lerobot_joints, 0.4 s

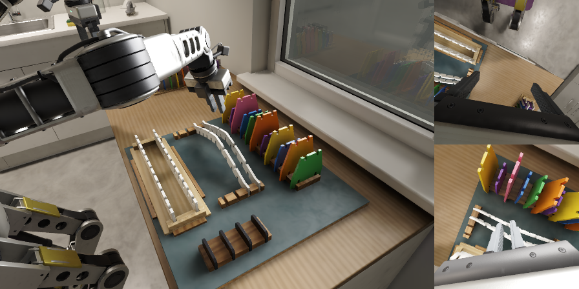R joints 109 36 -116 80 -83 64 18, 587 -211 148, 30 4 -95, 40 -91 9, 16. L joints 120 32 -93 101 -62 98 -110, 391 103 294, 0 0 -100, 0 100 0, 110. Torso joints 349. Base. Camera 179 -728 528, 48 63 -61, 77 -64 -5
{"right_j1.pos": 108.8, "right_j2.pos": 35.8, "right_j3.pos": -115.6, "right_j4.pos": 79.9, "right_j5.pos": -82.6, "right_j6.pos": 64.3, "right_j7.pos": 17.9, "right_grip.pos": 14, "left_j1.pos": 120.1, "left_j2.pos": 32.3, "left_j3.pos": -92.7, "left_j4.pos": 101.0, "left_j5.pos": -62.4, "left_j6.pos": 98.1, "left_j7.pos": -109.8, "left_grip.pos": 100, "t1.pos": 348.8, "forward.pos": 0.0, "left.pos": 0.0, "turn_left.pos": 0.0}

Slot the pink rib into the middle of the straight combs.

{"right_j1.pos": 106.1, "right_j2.pos": 24.2, "right_j3.pos": -116.1, "right_j4.pos": 59.5, "right_j5.pos": -83.0, "right_j6.pos": 62.0, "right_j7.pos": 33.9, "right_grip.pos": 14, "left_j1.pos": 120.1, "left_j2.pos": 32.3, "left_j3.pos": -92.7, "left_j4.pos": 101.0, "left_j5.pos": -62.3, "left_j6.pos": 98.1, "left_j7.pos": -109.8, "left_grip.pos": 100, "t1.pos": 348.6, "forward.pos": -0.1, "left.pos": 0.0, "turn_left.pos": 0.0}
